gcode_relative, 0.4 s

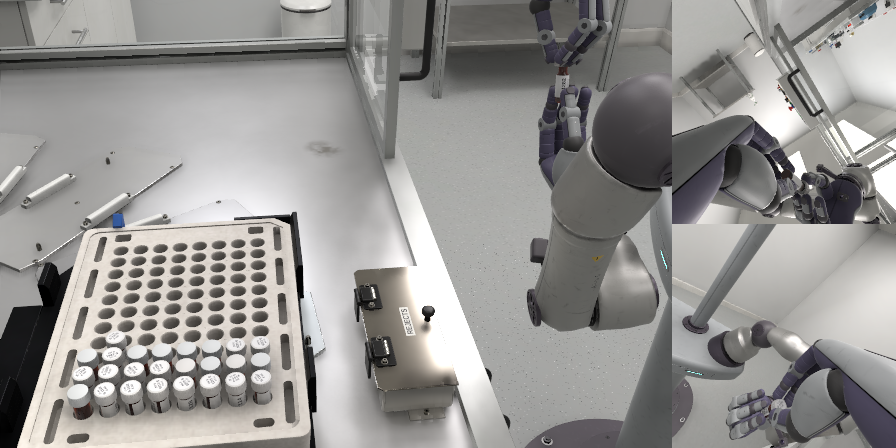R 340 147 303, -10 21 -97, -91 37 18, 10, tips 17 36 137, 23 62 138, 5 62 137, -12 58 134. L 332 162 249, 17 -29 94, -32 89 33, 1, tips 16 -42 136, 24 -64 138, 6 -54 138, -12 -55 134. Camera 402 1014 617, 21 -80 -57, -97 -25 0

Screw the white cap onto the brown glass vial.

T1 G91 G1 X-0.6 Y1.2 Z-5.6 A0.0 B0.0 C0.0 S0.0
